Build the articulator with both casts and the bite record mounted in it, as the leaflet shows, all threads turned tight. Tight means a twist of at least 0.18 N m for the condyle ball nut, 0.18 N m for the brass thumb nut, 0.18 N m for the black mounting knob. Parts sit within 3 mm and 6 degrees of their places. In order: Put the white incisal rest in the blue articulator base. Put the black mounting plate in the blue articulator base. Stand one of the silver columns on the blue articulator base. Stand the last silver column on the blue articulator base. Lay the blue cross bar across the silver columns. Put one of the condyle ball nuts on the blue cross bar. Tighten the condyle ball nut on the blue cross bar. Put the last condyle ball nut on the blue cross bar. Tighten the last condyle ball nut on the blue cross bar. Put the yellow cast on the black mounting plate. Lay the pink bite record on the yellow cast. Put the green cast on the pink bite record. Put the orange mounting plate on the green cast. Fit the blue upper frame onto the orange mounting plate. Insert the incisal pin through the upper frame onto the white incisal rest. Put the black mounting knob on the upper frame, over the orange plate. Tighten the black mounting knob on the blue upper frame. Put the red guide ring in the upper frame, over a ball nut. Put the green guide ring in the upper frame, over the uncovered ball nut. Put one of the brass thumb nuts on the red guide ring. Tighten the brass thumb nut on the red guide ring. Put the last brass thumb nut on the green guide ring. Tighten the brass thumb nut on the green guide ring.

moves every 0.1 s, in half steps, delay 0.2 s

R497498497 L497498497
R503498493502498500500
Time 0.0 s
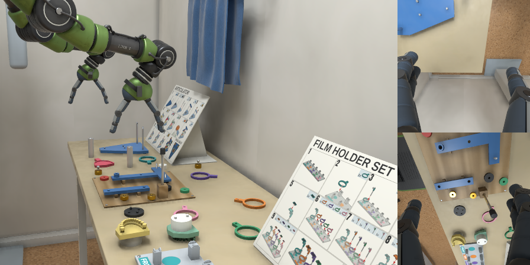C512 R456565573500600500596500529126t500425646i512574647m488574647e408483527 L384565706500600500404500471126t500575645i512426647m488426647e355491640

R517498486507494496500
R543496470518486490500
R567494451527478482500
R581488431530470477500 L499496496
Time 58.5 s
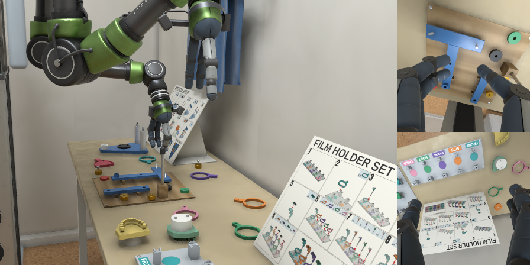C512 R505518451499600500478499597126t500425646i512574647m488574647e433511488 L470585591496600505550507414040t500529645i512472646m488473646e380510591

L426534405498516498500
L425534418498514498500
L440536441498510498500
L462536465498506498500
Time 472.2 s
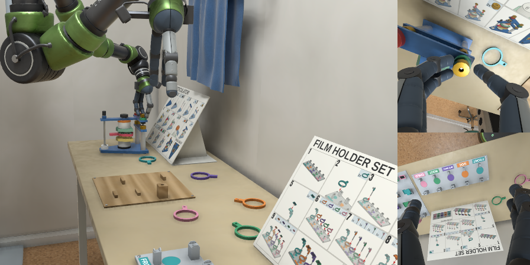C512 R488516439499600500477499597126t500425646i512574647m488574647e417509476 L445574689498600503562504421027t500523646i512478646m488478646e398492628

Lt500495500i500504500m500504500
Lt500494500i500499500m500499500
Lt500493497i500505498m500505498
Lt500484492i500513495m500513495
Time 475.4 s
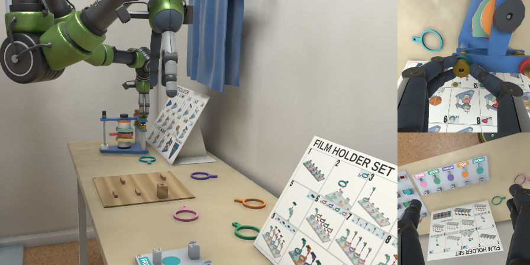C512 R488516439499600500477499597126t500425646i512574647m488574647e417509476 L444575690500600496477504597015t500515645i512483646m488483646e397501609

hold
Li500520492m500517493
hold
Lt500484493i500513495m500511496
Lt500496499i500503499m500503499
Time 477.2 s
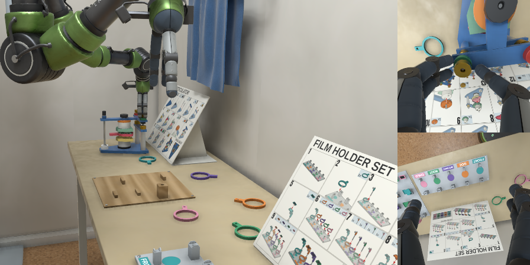C512 R489516439499600500477499597126t500425646i512574647m488574647e417509476 L444575690500600497491503600033t500526645i512476646m488476646e395502606

L496490501500420500500
L496496499500404500500
L498498498500404502500
L497500497500420502500
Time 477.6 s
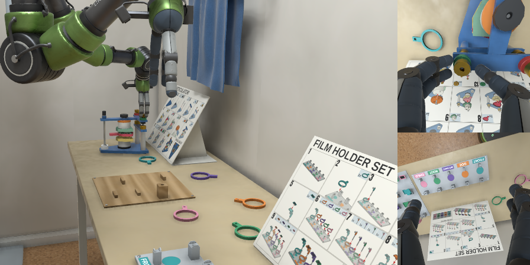C512 R488516439499600500477499597126t500425646i512574647m488574647e417509476 L444574690501600496466504594033t500526645i512476646m488475646e397501609

L497500497500450502500
hold
hold
hold
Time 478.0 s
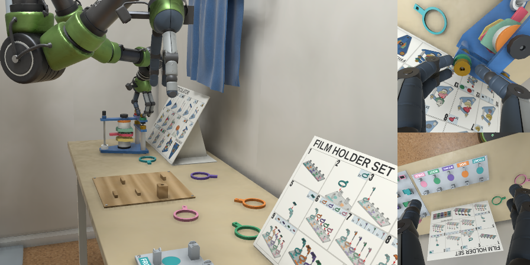C512 R489516439499600500477499597126t500425646i512574647m488574647e417509476 L444574690503600498425503566033t500526645i512476646m488475646e402497614

L500498498500500500500
hold
hold
Lt500496500i500503500m500503500
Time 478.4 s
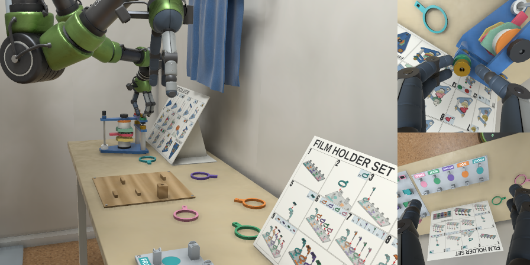C512 R488516439499600500477499597126t500425646i512574647m488574647e416509476 L444574690502600498423503564033t500526645i512476646m488475646e403497615

Li500504500
Lt500496500m500503500
Lt500496500i500504500m500503500
Lt500496501i500504501m500503501
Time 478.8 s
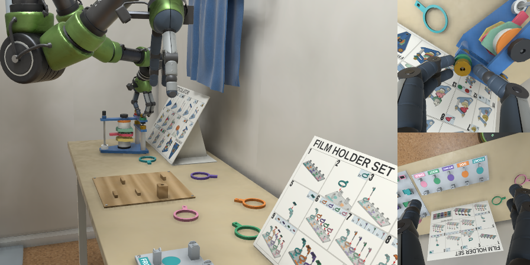C512 R489516439499600500477499597126t500425646i512574647m488574647e417509476 L444574690502600498423503564027t500523645i512479646m488478646e403497615

Lt500496501m500503501
Lt500495500i500505500m500504500
Lt500499500i500501500m500505500
Lt500500499m500502500
Lt500488496i500509497m500507498
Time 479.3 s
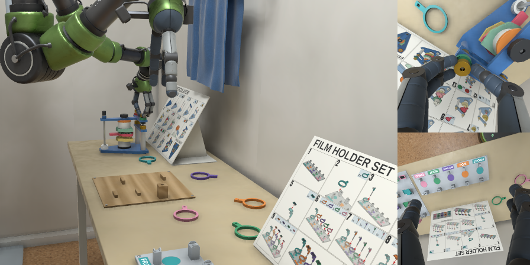C512 R488516439499600500477499597126t500425646i512574647m488574647e417509476 L444574690502600498423503564019t500518646i512482647m488482647e403497615

Lt500479491i500516494m500513495
Lt500479491m500514494
L498498498500504500500i500515494
L498500498500522500500
L498502500500544500500m500514495
L498502500500558500500t500480491i500517493m500515494
L500502500500564500500t500478489i500519492m500517493
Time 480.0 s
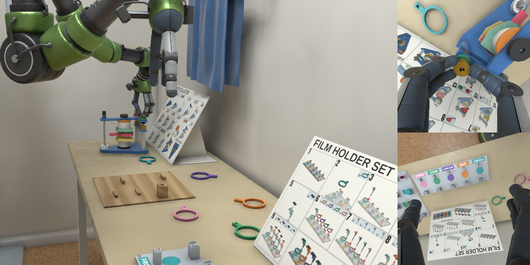C512 R488516439499600500477500597126t500425646i512574647m488574647e417509476 L444575690502600497426503567016t500516645i512484647m488483646e403497614

L500502500500564500500t500476488i500521491m500519492
L500502500500566498500t500475487
L498502498500566500500i500523490
L497502497502562500500
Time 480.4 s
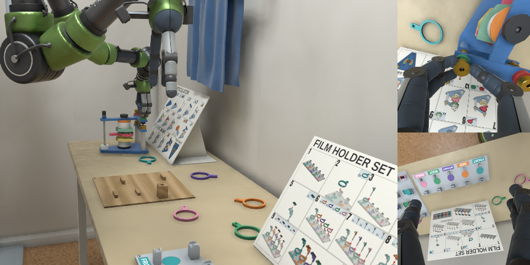C512 R488516438499600500477499597126t500425646i512574647m488574647e417509476 L444575690501600497454504589015t500516645i512483647m488484646e399500610

L495500497502544500500
Lt500476488i500526489m500513495
hold
hold
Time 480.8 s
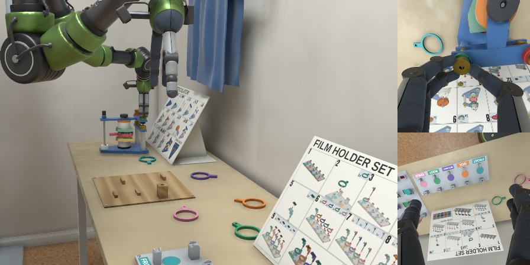C512 R489516439499600500477499597126t500425646i512574647m488574647e417509476 L445575691500600497488503599014t500515644i512481647m488488645e395502607

L491502498500502500500
hold
Lt500481492i500521492m500509497
Lt500494498i500507498m500503499
Lt500501500i500499500m500499500
Lt500502500i500498500m500498500
Lt500503500i500498500m500497500
Lt500504500i500497500m500495500
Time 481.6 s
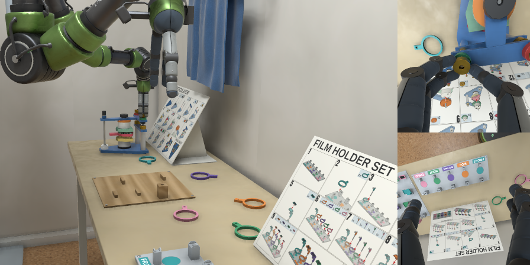C512 R489516438499600500477499597126t500425646i512574647m488574647e416509476 L445575691500600497491503600016t500516645i512480647m488487645e395502607

Lt500507500i500495499m500490501
Li500497499m500488501
Lm500490501
Li500501500m500496501
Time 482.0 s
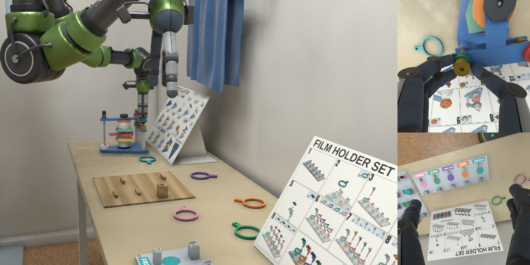C512 R489516439499600500477499597126t500425646i512574647m488574647e416509476 L444575690500600497492503600025t500521645i512476647m488481646e394502606

Li500501500m500500501
Lm500502500
L500498498t500501501m500502500
hold
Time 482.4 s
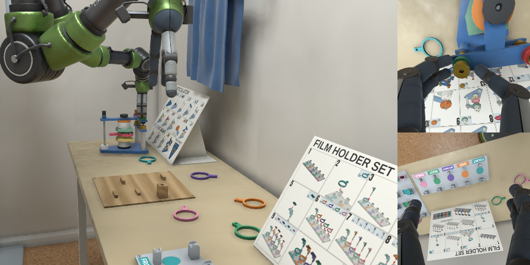C512 R488516439499600500477499597126t500425646i512574647m488574647e417509476 L444575690500600497492503600033t500525645i512475646m488473647e394502607

hold
hold
L498476498t500504500i500496500m500496500
L497456495t500512500i500488500m500488500
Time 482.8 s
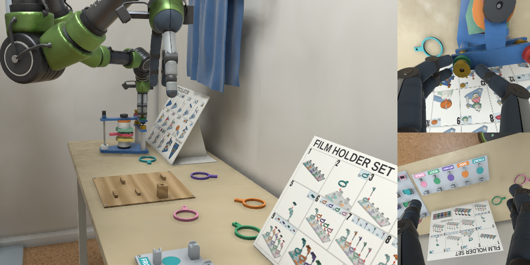C512 R488516439499600500477499597126t500425646i512574647m488574647e417509476 L444575690500600497492503600033t500526646i512475646m488475647e395502606

L488440482t500520500i500480500m500480500
L475440460t500524500i500476500m500476500
L456450430i500482500
L443462406502500500500
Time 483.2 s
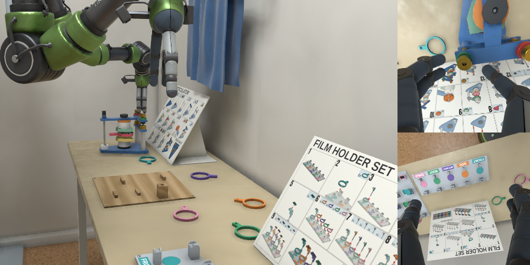C512 R489516439499600500477500597126t500425646i512574647m488574647e417509476 L443568689500600497492503600062t500541646i512461647m488461647e393503605

L433472390
L430474386502502502500
L431476388502502502500
L437482399
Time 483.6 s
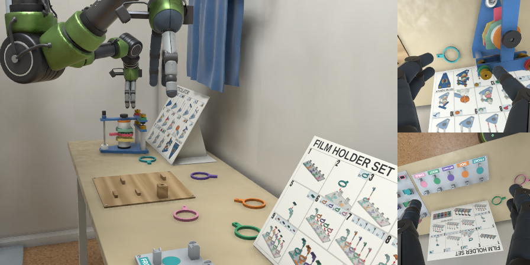C512 R488516439499600500477500597126t500425646i512574647m488574647e417509476 L433561673501600499492502600089t500554646i512448647m488448647e383508590

L451498423
L469512449500500500500
L485514477
L492508491
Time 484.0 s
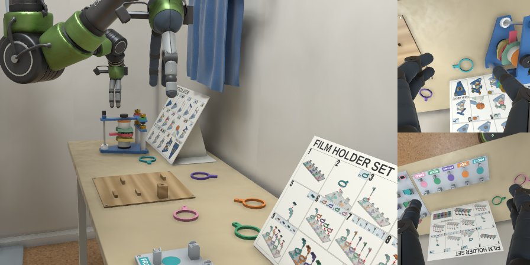C512 R488516438499600500477499597126t500425646i512574647m488574647e417509476 L423558656500600500493500600089t500554646i512448647m488448647e370509574

hold
hold
hold
hold
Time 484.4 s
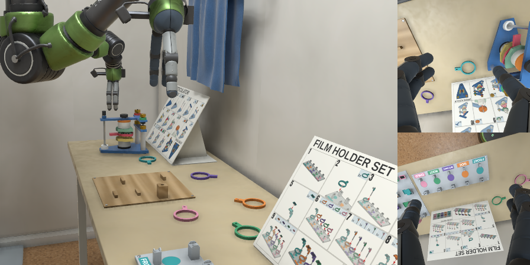C512 R489516439499600500477499597126t500425646i512574647m488574647e417509476 L422560654500600500493500600089t500554646i512448647m488448647e367508571

hold
hold
hold
hold
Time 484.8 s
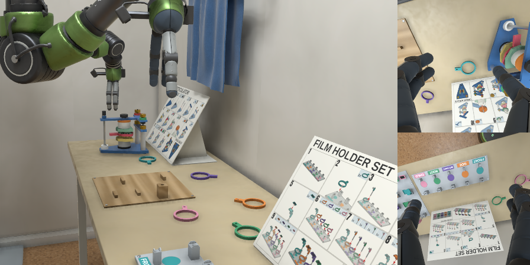C512 R489516438499600500477499597126t500425646i512574647m488574647e417509476 L422560654500600500493500600089t500554646i512448647m488448647e367508571

hold
hold
hold
hold
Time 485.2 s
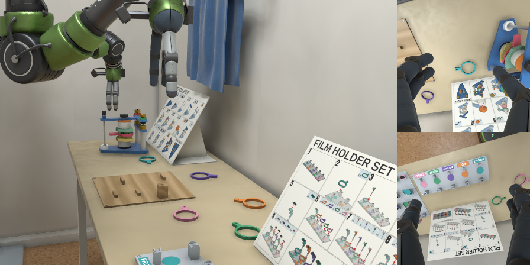C512 R489516438499600500477499597126t500425646i512574647m488574647e417509476 L422560654500600500493500600089t500554646i512448647m488448647e367508571

done
